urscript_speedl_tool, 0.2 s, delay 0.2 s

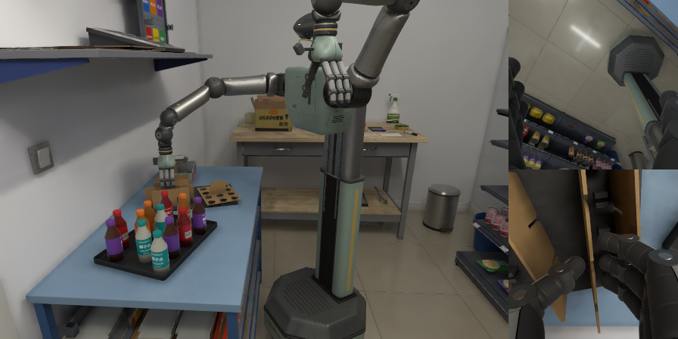R -396 542 1382, 2 99 -11, 16 -11 -98, 13, tips 0 -17 144, 23 13 147, 0 13 147, -23 13 147. L 181 95 897, 0 100 0, -45 0 90, 126, tips 0 76 145, 23 -74 147, 0 -74 147, -23 -74 147. Base. Camera 636, 0 32 95, 100 1 0

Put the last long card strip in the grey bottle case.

speedl(in_tool([-0.001, -0.002, -0.002, 0.00, 0.00, 0.00]), a=5) # right
rq_move(255) # right
set_thumb([0.000, 0.010, 0.000]) # right
set_index([0.000, -0.013, 0.000]) # right
set_middle([0.000, -0.014, 0.000]) # right
set_ring([0.000, -0.014, 0.000]) # right
speedl(in_tool([0.000, 0.000, 0.000, 0.00, 0.00, 0.00]), a=5) # left
rq_move(0) # left
set_thumb([0.000, 0.000, 0.000]) # left
set_index([0.000, 0.000, 0.000]) # left
set_middle([0.000, 0.000, 0.000]) # left
set_ring([0.000, 0.000, 0.000]) # left
set_base([0.000, 0.000, 0.00])
